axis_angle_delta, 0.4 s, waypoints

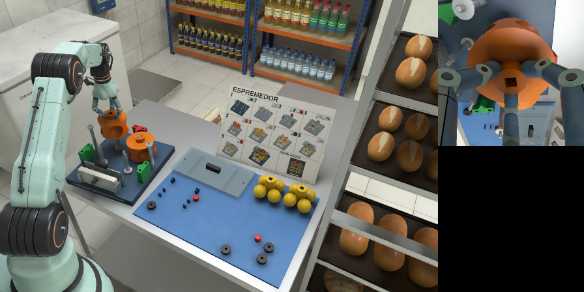R 528 322 207, 0 1 -100, 87 -49 -1, 29, tips 0 -22 145, 19 10 145, -21 12 145. Base. Camera -236 -592 1022, 65 37 -66, 50 -87 1

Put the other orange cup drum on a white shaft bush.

position: 0.0 0.0 -4.4; gripper: 1.4; thumb: 0.0 2.2 -1.1; index: -2.6 -1.6 -1.7; middle: 2.7 -1.4 -1.6
